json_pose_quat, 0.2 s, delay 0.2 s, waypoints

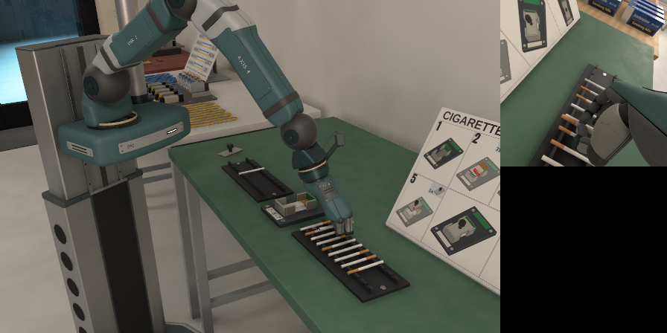R 642 135 54, -16 42 -89, 82 -45 -36, 0, tips 17 36 106, 19 53 108, 7 44 69. Base. Camera 1107 -672 590, -61 69 -38, 76 64 -6
{"arm": {"position": [0.642, 0.135, 0.054], "rotation": [0.227, -0.852, -0.471, -0.034], "gripper": 0.000, "thumb": [0.017, 0.036, 0.106], "index": [0.019, 0.053, 0.108], "middle": [0.007, 0.044, 0.069]}, "base": [0.000, 0.000, 0.000]}

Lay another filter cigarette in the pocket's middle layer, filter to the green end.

{"arm": {"position": [0.540, 0.193, 0.054], "rotation": [0.248, -0.851, -0.464, -0.010], "thumb": [0.017, 0.039, 0.105], "index": [0.019, 0.050, 0.107]}, "base": [0.001, 0.000, 0.000]}
